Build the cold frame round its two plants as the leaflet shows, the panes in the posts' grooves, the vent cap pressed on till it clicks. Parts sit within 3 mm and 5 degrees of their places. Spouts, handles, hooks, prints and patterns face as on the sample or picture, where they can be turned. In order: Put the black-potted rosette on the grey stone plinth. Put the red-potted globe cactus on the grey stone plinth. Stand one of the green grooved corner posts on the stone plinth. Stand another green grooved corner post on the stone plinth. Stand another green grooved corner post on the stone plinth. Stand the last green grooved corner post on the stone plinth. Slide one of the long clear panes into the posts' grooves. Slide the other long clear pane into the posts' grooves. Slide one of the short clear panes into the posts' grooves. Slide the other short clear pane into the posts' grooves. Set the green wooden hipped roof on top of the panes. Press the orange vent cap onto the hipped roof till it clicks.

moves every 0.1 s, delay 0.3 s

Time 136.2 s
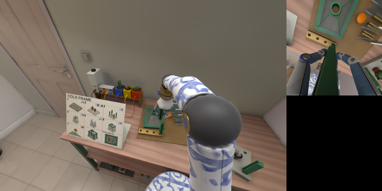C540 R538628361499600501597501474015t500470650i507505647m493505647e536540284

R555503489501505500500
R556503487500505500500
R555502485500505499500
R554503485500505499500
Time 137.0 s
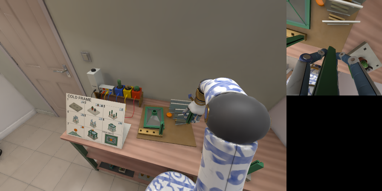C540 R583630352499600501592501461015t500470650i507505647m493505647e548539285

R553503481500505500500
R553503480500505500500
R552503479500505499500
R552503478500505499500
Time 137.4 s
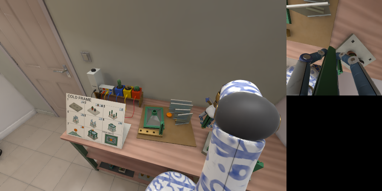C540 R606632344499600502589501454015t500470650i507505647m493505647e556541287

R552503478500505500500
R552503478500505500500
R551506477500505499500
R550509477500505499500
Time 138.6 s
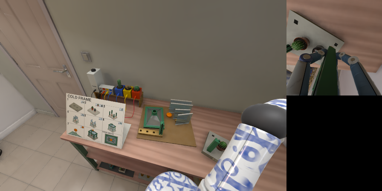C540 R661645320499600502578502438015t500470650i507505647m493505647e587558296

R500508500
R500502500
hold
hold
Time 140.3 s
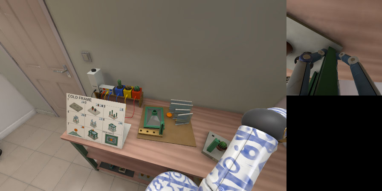C540 R665661318500600502578501437014t500471650i506504646m493504646e594565299

R500516500i502497500m502497500
Rt500494499i505500500m497500500
Rm496501500
Rt500495498
Rt500493499i504502500m496501500
Rt500490500i503503500m498501500
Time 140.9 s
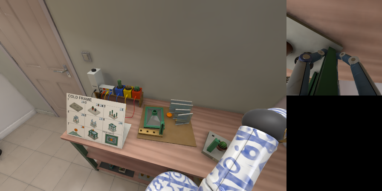C540 R665661319500600503578501437020t500467649i510506647m491506648e595566299

Rt500488501i502503500m500501500
Rt500490500i500501500m500501500
Rt500496499m499501499
hold
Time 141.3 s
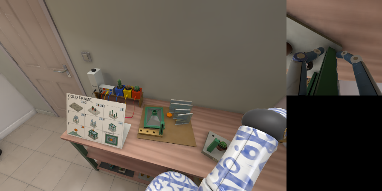C540 R665661319500600503578501437032t500457648i513508647m488507648e594566299

Rt500502499i500499500
Rm499500500
Rm499500500
hold
R499514500
R499507500
R500497500
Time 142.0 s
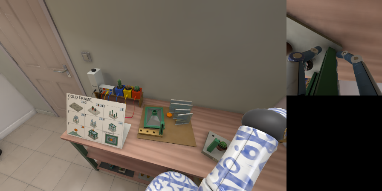C540 R665661319500600503578501437034t500454647i513507647m487508647e594566299

R501481499
R503465498
R502452499
R501447500
R500451500
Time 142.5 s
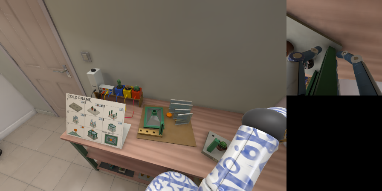C540 R665656318500600502578501437034t500454647i513507647m487508647e592562296

R499458501500499501500
R494466503500496501500
R488471504500493500500
R480475506500489500500
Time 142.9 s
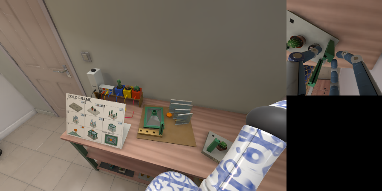C540 R665636318500600502578501437034t500455647i513507647m487508647e589557293

R473480508500485500500
R467485510500482500500
R462489512499481501500
R459493512499480501500
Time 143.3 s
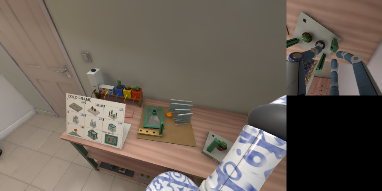C540 R660625319500600502583501445034t500455647i513507647m487508647e584553291

R459496512500480501500
R458498512500480500500
R458501513500480501500
R459502513500480501500
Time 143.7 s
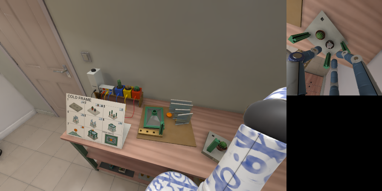C540 R643620324500600502596501473034t500455647i513507647m487508647e571544285

R459503512500480501500
R459504512500480500500
R459504512500480500500
R459504513500480501500
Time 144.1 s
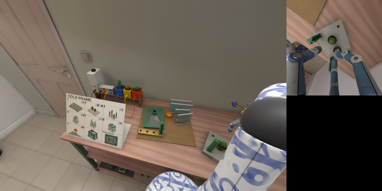C540 R628620329499600502600501498034t500455647i513507647m487508647e565540281

R459504512500480501500
R459505513500480501500
R459505512500480501500
R459505512500480501500
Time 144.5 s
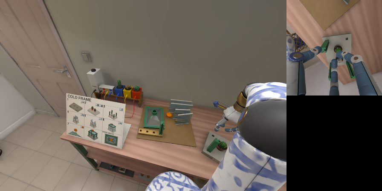C540 R611622334499600502596500527034t500455647i513507647m487508647e558537276

R459504512500480501500
R459505513500480501500
R459505513500480500500
R459505512500480500500
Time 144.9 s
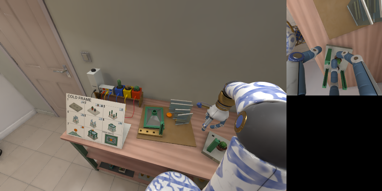C540 R591624340498600501582501557034t500455647i513507647m487508647e553535273

R459504512500480501500
R459504512500480501500
R459505513500480501500
R459505512501480501500
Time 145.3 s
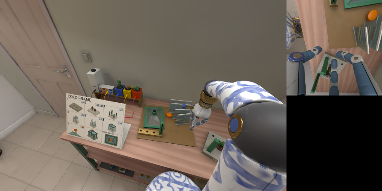C540 R576626345499600500565500576034t500455647i513507647m487508647e551535273

R459505513501480501500
R459504512500480501500
R459505512500480501500
R462505512500484500500
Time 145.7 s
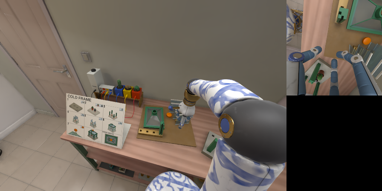C540 R559628350498600500541501591034t500455647i513507647m487508647e548536276

R466504510501489500500
R474503508501494501500
R483501505
R492500502
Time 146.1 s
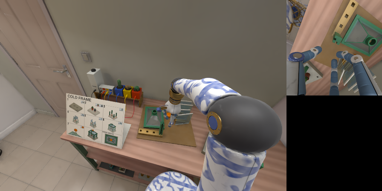C540 R542630355498600499515501599034t500455647i513507647m487508647e545537281

R497500501500500500500
hold
hold
R501511499
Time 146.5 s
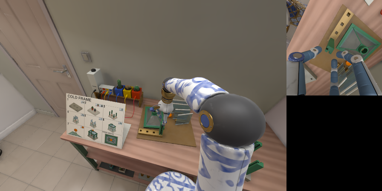C540 R534631358498600500509500600034t500455647i513507647m487508647e543538283

R501523499501500499500
R501534500501500498500e493506511
R500539500
R500541499
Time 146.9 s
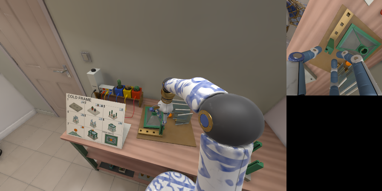C540 R534632358498600500509500600034t500455647i513507647m487508647e543539284

R501539498
R500533497
R500526497
R500518498
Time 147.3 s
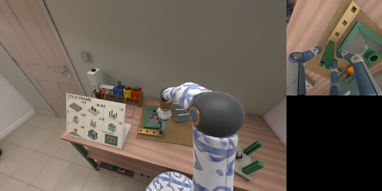C540 R534650358500600500509500600034t500455647i513507647m487508647e540543291

R500512499
hold
hold
hold
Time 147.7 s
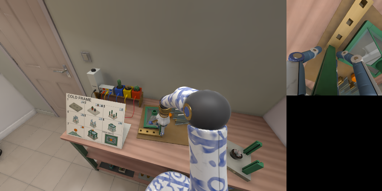C540 R534660357500600501510499600034t500455647i513507647m487508647e540545295

Rt500510499i496498500m504498500
Rt500504502
Rt500504502
Rt500504502i496498499m504498499
Rt500507501m503498500
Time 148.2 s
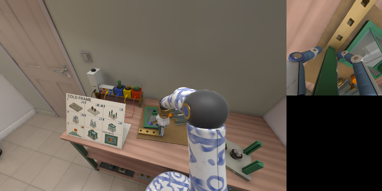C540 R534661357500600501509499600030t500459647i512507647m488507647e540545296

Rt500508500
Rt500508500i498498500
Rt500509500i497497500
Rt500509499m502498499
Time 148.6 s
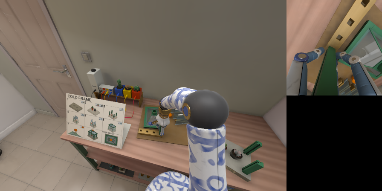C540 R534661357500600501509499600020t500465649i508505647m492505647e540545295

Rt500510498i496496499m503497498
Rt500510498i496496498
Ri498496498m504495497
R500499501i500496498
R500491501i502497499m505494496
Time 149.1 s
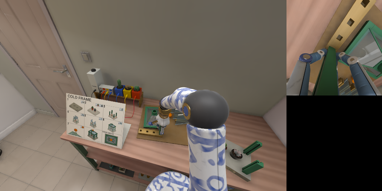C540 R534661357500600501509499600015t500470650i507505648m492505647e540545296

R501482501
R503476500
R507477500500501500500
R514480500500503500500i497498498m499498501
R522484499500504500500i495497497m498497501
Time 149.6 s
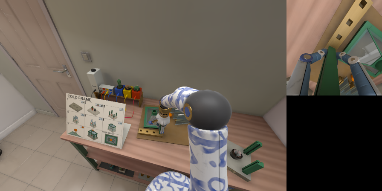C540 R534656357500600501509499600015t500471650i509505648m494505646e540543292

R531488498500506500500i494496497m497495501
R539492498499507500500i494494496m498493499
R546496497499509500500i495492496m500492498
R551499497500510500500i496490496m501492497
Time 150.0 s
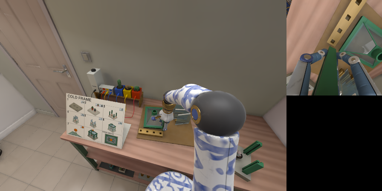C540 R540649357499600501513499599016t500472650i508506647m493506647e542541289

R554501497500510500500
R555503497500510499500
R556505496499510499500
R557506496500510499500
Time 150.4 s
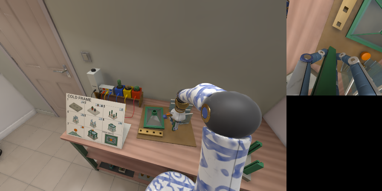C540 R558647355499600501525500597015t500471650i506505646m491504648e548541288

R557506497500511500500
R557506497500511500500
R556506496500511499500
R556506496500510499500
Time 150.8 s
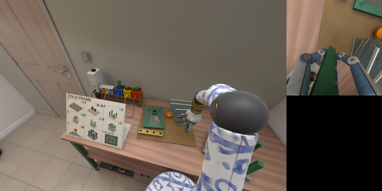C540 R584649354499600500540500592015t500470650i506504646m491504647e558544292

R554506496500510499500
R551506497500509500500
R544504497500508499500
R536503498500506499500
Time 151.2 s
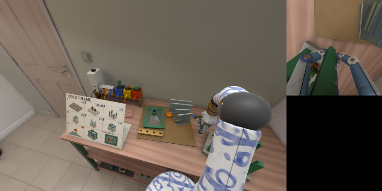C540 R605651352499600500552500585015t500470650i505504646m491504647e565548296

R525503499
R516502499
R508501499
hold
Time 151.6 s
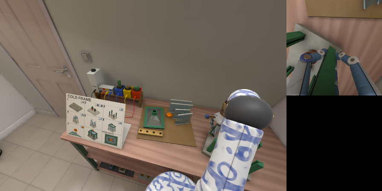C540 R624653351499600499562501579015t500470650i505504646m491504647e574554300

hold
R500499500
R500500500
R500504501499500501500
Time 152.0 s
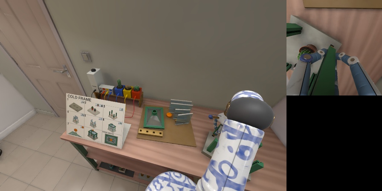C540 R628654351500600500562500578015t500470650i505504646m491504647e577555300

R500508501498500502500
R501511501498500502500
R501511501
R500511500
R499512500
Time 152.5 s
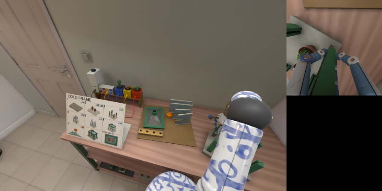C540 R628656351498600498562503578015t500470650i505504646m491504647e578558302

R499514500500500501500
R500516500
R500516500i504500501m504501499
R499516499i505500501m506502498
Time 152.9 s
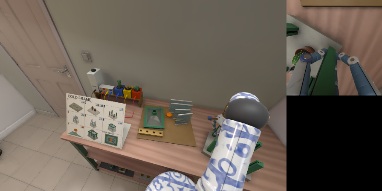C540 R629660352498600498562503578015t500470650i505504646m491503647e579560304

R499516500500500500500i507500502m508502498
R500516500i507498502m508500498
Ri505495501m503498499
Ri501493500m499498500
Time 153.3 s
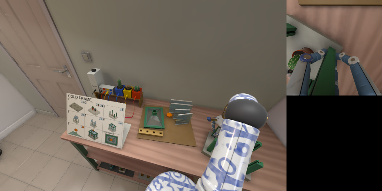C540 R629661352497600497562504578015t500471650i506505646m492505647e580560305

Rt500494499i499500500m496502500
Rm497503500
Rt500496498i499502499m497504500
Rt500493499i500502499m497503500
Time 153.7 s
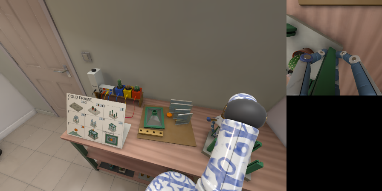C540 R629661352498600497562504578016t500471650i511506649m496506646e580560305

Rt500490500i500501499m496502500
Rt500491500i502500500m495500501
Rt500492499i502500500m496499501
Ri502500499m497498500
